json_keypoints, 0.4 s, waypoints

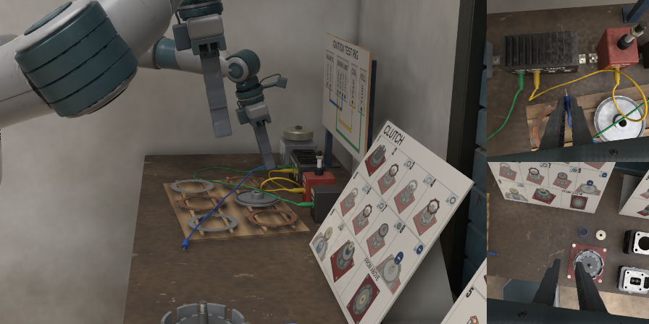R 476 -349 329, 17 -3 -99, -16 -99 0, 28. L 756 306 76, 27 -3 -96, -7 -100 1, 11. Base. Camera 232 -1372 561, 25 93 -26, 97 -26 1
{"right": {"points": [455.8, -345.0, 447.0, 479.9, -325.0, 328.7, 472.3, -372.0, 328.8]}, "left": {"points": [723.8, 309.0, 191.0, 755.3, 290.5, 75.7, 757.6, 321.0, 75.5]}, "base": [0.0, 0.0, 0.000]}

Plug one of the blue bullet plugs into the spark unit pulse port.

{"right": {"points": [456.0, -345.0, 446.8, 479.9, -325.2, 328.5, 472.4, -372.1, 328.6]}, "left": {"points": [757.8, 339.2, 160.6, 790.0, 323.5, 45.7, 793.4, 343.6, 45.7]}, "base": [0.2, 0.0, 0.000]}
